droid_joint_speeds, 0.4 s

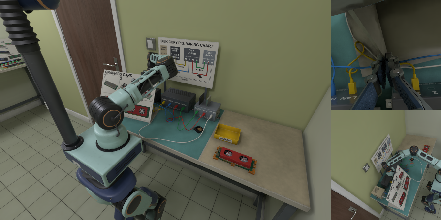R joints 17 74 75 74 -56 96 -137, 508 171 939, -36 -6 -93, -17 99 1, 2. Torso joints 381. Base. Camera -299 -495 1527, 70 45 -56, 53 -85 -2

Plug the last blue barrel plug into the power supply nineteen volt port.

[0.01, 0.00, 0.00, 0.01, 0.00, 0.00, -0.01, 0.81, 0.000, 0.000, 0.000, 0.000]
